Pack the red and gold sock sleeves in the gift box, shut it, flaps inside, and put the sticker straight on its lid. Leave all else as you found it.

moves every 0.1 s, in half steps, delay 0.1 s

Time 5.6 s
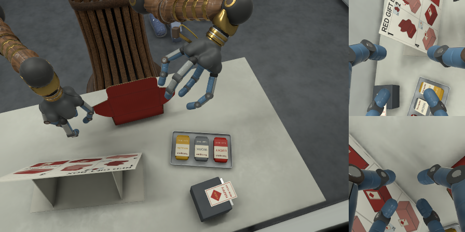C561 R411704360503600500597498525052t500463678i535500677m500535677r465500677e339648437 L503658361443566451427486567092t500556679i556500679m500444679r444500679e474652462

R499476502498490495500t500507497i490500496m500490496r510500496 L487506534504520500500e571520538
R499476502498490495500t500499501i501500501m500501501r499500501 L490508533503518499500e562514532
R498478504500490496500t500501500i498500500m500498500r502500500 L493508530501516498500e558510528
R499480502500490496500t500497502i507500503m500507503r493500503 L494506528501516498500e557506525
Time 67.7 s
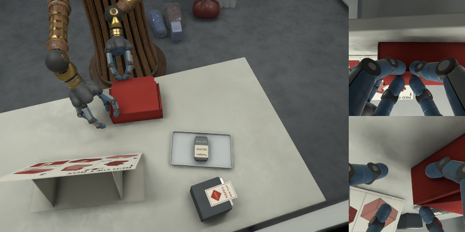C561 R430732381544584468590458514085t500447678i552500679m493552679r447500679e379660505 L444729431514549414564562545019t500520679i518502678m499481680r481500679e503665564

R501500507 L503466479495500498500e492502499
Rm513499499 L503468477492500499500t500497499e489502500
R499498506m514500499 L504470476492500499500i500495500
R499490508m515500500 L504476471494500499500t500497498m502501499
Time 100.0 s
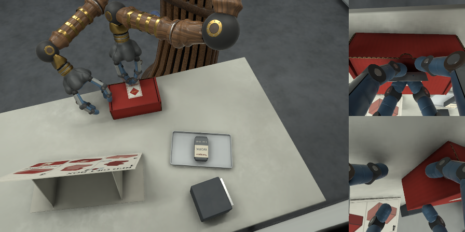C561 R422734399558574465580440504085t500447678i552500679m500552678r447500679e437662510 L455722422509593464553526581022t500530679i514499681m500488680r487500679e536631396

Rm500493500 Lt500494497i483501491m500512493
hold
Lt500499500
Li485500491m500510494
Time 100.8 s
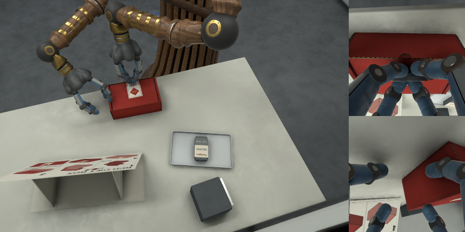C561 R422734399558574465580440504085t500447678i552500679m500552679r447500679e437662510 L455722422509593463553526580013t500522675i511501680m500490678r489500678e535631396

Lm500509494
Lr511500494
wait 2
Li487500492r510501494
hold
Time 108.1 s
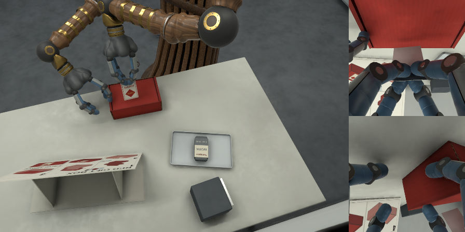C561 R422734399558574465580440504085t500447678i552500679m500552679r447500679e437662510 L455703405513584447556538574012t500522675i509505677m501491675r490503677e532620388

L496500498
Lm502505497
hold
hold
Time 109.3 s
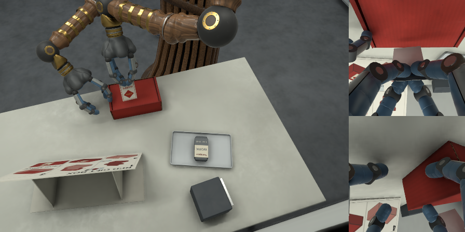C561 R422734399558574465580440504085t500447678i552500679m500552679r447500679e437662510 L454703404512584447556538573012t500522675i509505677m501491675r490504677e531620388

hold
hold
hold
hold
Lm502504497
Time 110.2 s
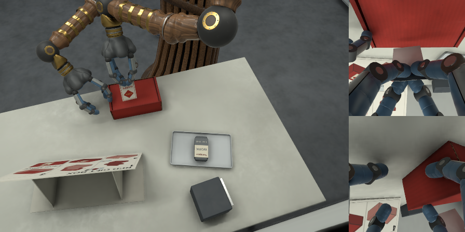C561 R422734399558574465580440504085t500447678i552500679m500552679r447500679e437662510 L454703404512584447556538573012t500522675i509505677m501491675r490504676e531620388

hold
Rm502491499 Li490496494m502505497
L502498501
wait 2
Rm502491498
hold
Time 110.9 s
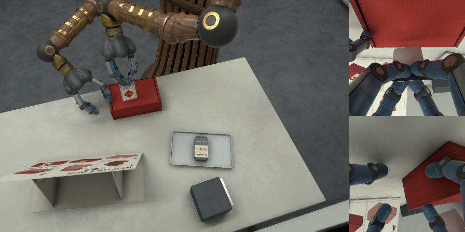C561 R422734399558574465580440504085t500447678i552500679m500552679r447500679e437662510 L454703404512584447556538573012t500522675i508505677m500491675r490504676e531620388

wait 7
Lr507500496
Li490496495
hold
hold
Li489495494
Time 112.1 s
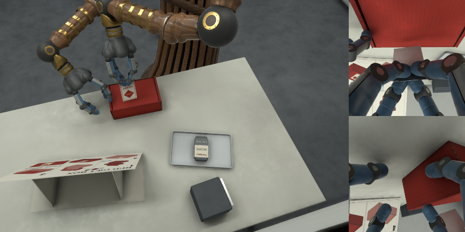C561 R422734399558574465580440504085t500447678i552500679m500552679r447500679e437662510 L454703404512584447556538573012t500522675i508505678m500491675r490504676e531620388

hold
Rm502491499
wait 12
Rm502491500
hold
hold
hold
hold
Rm502491499
hold
hold
Rm502491498
hold
hold
hold
hold
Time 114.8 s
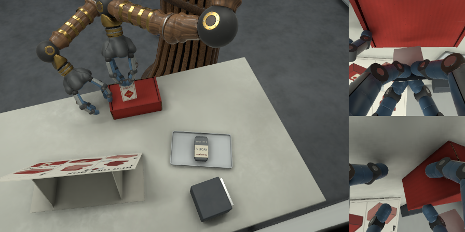C561 R422734399558574465580440504085t500447678i552500679m500552679r447500679e437662510 L454703404512584447556538573012t500522675i508505678m500490675r490503676e531620388

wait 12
Rm502492499
hold
hold
hold
hold
hold
hold
hold
hold
Rm502491500
hold
hold
hold
Rm502491499
hold
hold
hold
hold
Rm502491498
hold
hold
hold
hold
hold
hold
hold
hold
Lr506501496
hold
hold
Rm502492499
hold
hold
hold
hold
Lr507500496
hold
Rm502491500
hold
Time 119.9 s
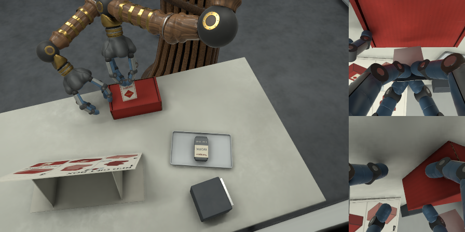C561 R422734399558574465580440504086t500447678i552500679m500552679r447500679e437662510 L454703404512584447556538573012t500522675i508505678m500491675r489503676e531620388

hold
hold
Rm502491499
hold
hold
hold
hold
hold
Rm502491498
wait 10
Rm502491499
hold
hold
hold
hold
hold
hold
hold
hold
Rm502491500
hold
hold
hold
hold
Rm502491499
hold
hold
Rm502491498
hold
hold
hold
hold
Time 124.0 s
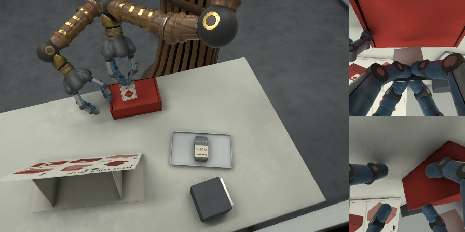C561 R422734399558574465580440504085t500447678i552500679m500552679r447500679e437662510 L454703404512584447556538573012t500522675i508505678m500491675r489503676e531620388

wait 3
Re490502507
hold
Re485500509
Rm503491499
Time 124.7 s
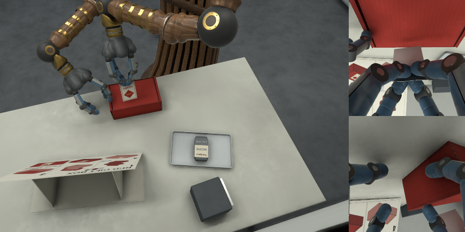C561 R422734399558574465580440504085t500447678i552500679m500552678r447500679e436662511 L454703404512584447556538573012t500522675i508505678m500491675r489503676e531620388

Re488500508
hold
Re486500507
hold
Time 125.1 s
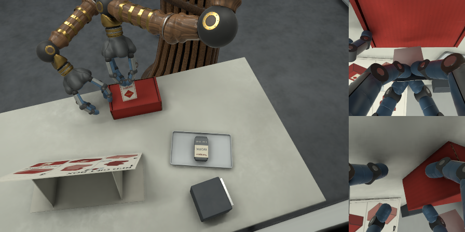C561 R422734399557574465580440504086t500447678i552500679m500553678r447500679e433662513 L454703404512584447556538573012t500522675i508505678m500491675r489503676e531620388

Rm503491500e486500507
hold
R503504503t500496501i505500501m503496500r496500500e489498506 L502500501
R504492502t500490501i511500501m503502500r490500500e491498505 L503504499500504500500
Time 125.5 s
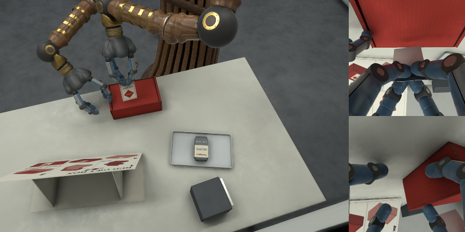C561 R422734399557574465580440504086t500447678i552500679m500553679r447500679e430662514 L454703404512584447556538573012t500522675i508505678m500491675r489503676e531620388

R498480499502500505500t500485500i515500500m503511500r485500500 L503508499500508500500
R493472495502494510500t500487500i513500500m502516500r487500500 L504510500500514500500
R489470491503486512500m499514500 L505512498499516502500
R489474484505480518500m498508500 L505512498499514502500e505486489
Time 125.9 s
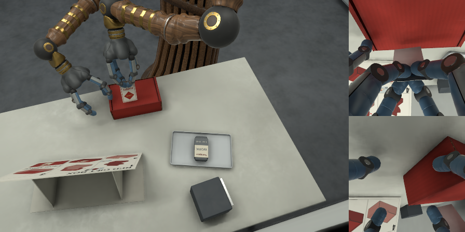C561 R421731398555576467582443504109t500433679i566500679m503562679r434500679e429662515 L454705403509584447561538570012t500522675i508505678m500491675r489503676e532619387

R489480480508476521500 L503510499500508500500
R489480475509476524500 L501510503500504500500
R491480476509476524500m499501500e464468447 L501512507
R496482479509474524500e467466446 L500510515
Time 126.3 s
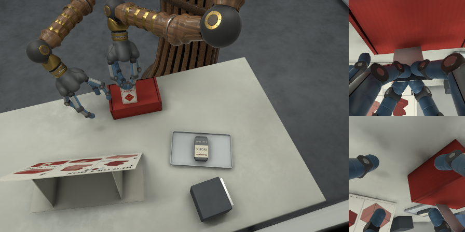C561 R418726394546587481588457518120t500430679i569500679m501569679r431500679e423658506 L454708403505584446566539565012t500522675i508505678m500491675r489503676e533617386

R497484477509474524500e475466443 L497510521
R502486475509474524500 L497514523
R504486476509474524500 L496518524
R510488478509474524500 L496520524
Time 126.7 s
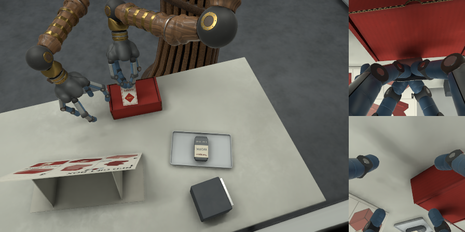C561 R417724389534594494590469531120t500430679i570500679m500570679r431500679e418651495 L453711406505584446565539565012t500522675i508505678m500491675r489503676e531620388

R516490479509476524500 L497520523503500499500
R522490481507476523500 L498520519504500500500
R524492485507476523500 L496520518506500501500
R526494490508478521500 L497520516510500502500
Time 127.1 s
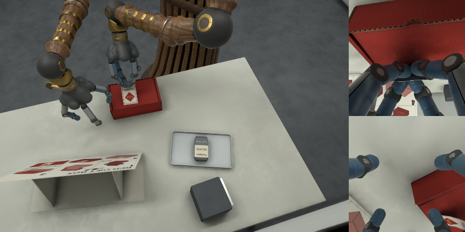C561 R420722384515599507586484549120t500430679i570500679m500570679r431500679e418645485 L452716411505585448566537566012t500522675i508505678m500491675r489503676e529623391

R528494491507480518500 L498520514514500502500
R529496493506480516500 L498518510519500502500e518500495
R528496495506482516500 L499514506518500504500
R524498500503488512500 L500508504514500502500
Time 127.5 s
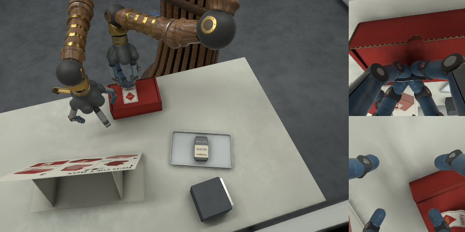C561 R424721382501599513580491560120t500430679i570500679m500570679r431500679e421641477 L452720414504590456565531569012t500522675i508505678m500491675r489503676e532625392

R517498501501492507500 L500504504
R516500503502494505500 L498502504504500502500
R514500504502494505500
R507498503
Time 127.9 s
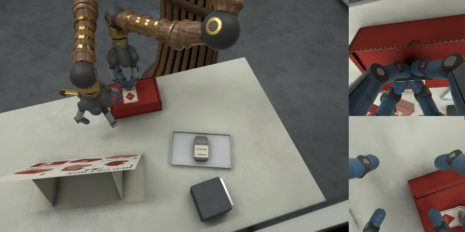C561 R429721382492598515575496566120t500430679i569500679m500570679r431500679e424640475 L452722415503593463565527572012t500522675i508505678m500490675r489503676e534625391

hold
hold
hold
hold
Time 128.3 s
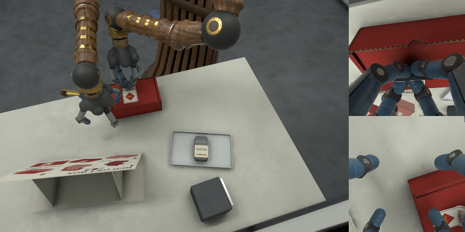C561 R429721382491598516574496567120t500430679i570500679m500570679r431500679e424640474 L452722415503593463565527571012t500522675i508505678m500490675r489503676e535625391

hold
hold
hold
hold
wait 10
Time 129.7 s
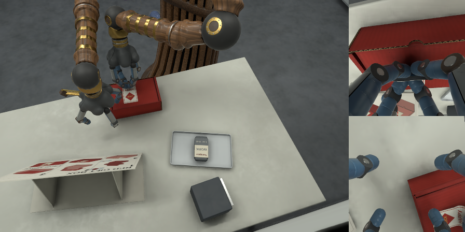C561 R429721382491598516574496567120t500430679i570500679m500570679r431500679e424640474 L452722415503593463565527571012t500522675i508505678m500490675r489503676e535625391

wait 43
Re488486488
Re478482486
Re475480487
Re478482486
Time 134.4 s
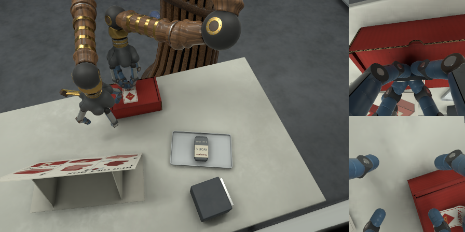C561 R430721382491598516574496567120t500430679i569500679m500570679r431500679e422639474 L452722415503593463565527571012t500522675i508505678m500490675r489503676e535625391

Re478480486
R505498504e482482487
R514498508e488490492
R531502518e499502502
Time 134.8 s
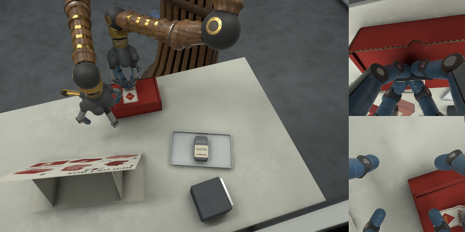C561 R430721382491598516574496567120t500430679i570500679m500570679r431500679e417636473 L452722415503593463565527571012t500522675i508505678m500490675r489503676e535625391

R547504527e511514509
R552508530
R540512524
R521514516
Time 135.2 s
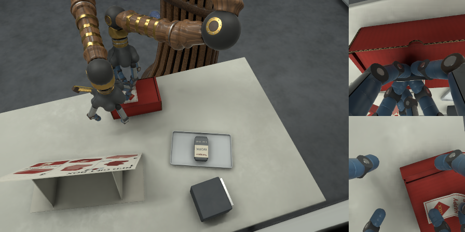C561 R439722386491598515574496567120t500430679i570500679m500570679r431500679e418639476 L452722415503593463565527571012t500522675i508505678m500490675r489503676e535625391

R508514508
R501514503
R499512502
R500512504
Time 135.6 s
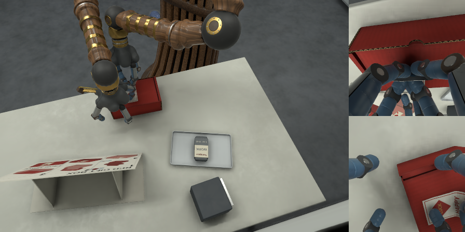C561 R442726388492598516574495567121t500430679i570500679m501570679r431500679e420640476 L452722415503593463565527571012t500522675i508505678m500490675r489503676e535625391

R500512504
hold
Rm498500501
Rm497500501
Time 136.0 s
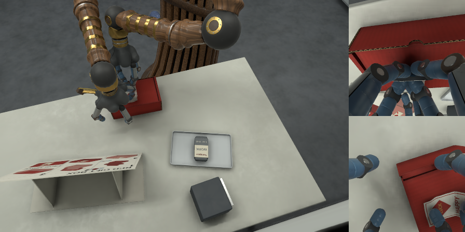C561 R442726388493598517574494567120t500430679i569500679m501570678r431500679e420639476 L452722415503593463565527571012t500522675i508505678m500490675r489503676e535625391

hold
hold
hold
Rm496500502
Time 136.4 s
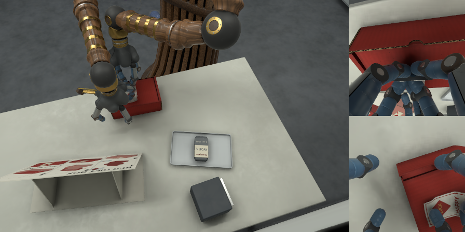C561 R442726388493598517574493567120t500430679i570500679m501570678r431500679e420639476 L452722415503593463565527571012t500522675i508505678m500490675r489503676e535625391

hold
hold
hold
hold
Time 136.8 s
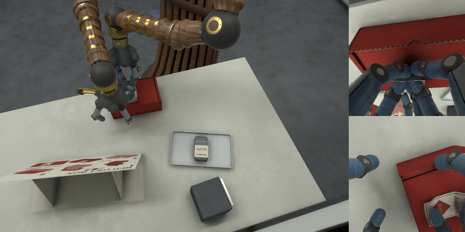C561 R442726388493598517574493567120t500430679i570500679m501570679r431500679e420639475 L452722415503593463565527571012t500522675i508505678m500490675r489503676e535625391

Rm496500502
hold
Rm495500502
Rm495500501
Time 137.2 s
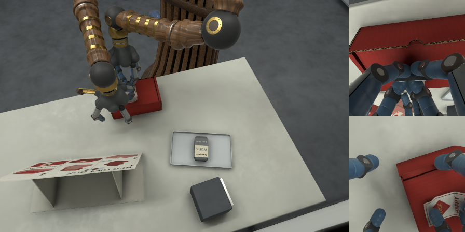C561 R442726388493598517574493567120t500430679i570500679m501570679r431500679e420639475 L452722415503593463565527571012t500522675i508505678m500490675r489503676e535625391

hold
R500510504
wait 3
Rm495500501
hold
hold
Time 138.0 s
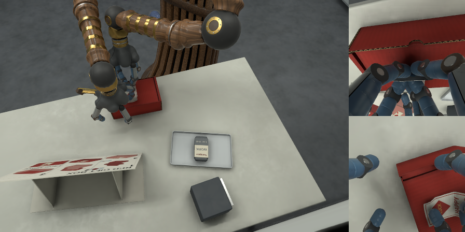C561 R442726388493598517574493567120t500430679i570500679m500570679r431500679e420639475 L452722415503593463565527571012t500522675i508505678m500490675r489503676e535625391

hold
hold
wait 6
Rm494499501
hold
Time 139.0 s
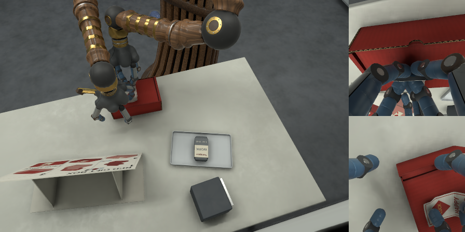C561 R442726388493598517574493567120t500430679i570500679m500570679r431500679e420639475 L452722415503593463565527571012t500522675i508505678m500490675r489503676e535625391

Rm494499500
hold
hold
hold
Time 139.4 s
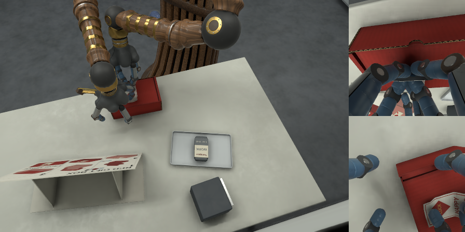C561 R442726388493598517574493567120t500430679i570500679m500570678r431500679e420639476 L452722415503593463565527571012t500522675i508505678m500490675r489503676e535625391

hold
hold
hold
hold
Rm495499502
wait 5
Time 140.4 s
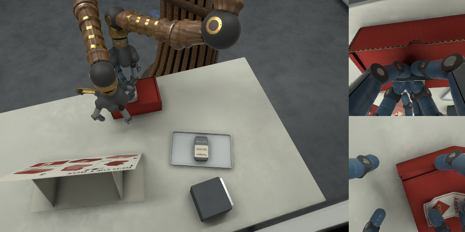C561 R442726388493598517574493567120t500430679i570500679m500570679r431500679e420639476 L452722415503593463565527571012t500522675i508505678m500490675r489503676e535625391

hold
hold
hold
hold
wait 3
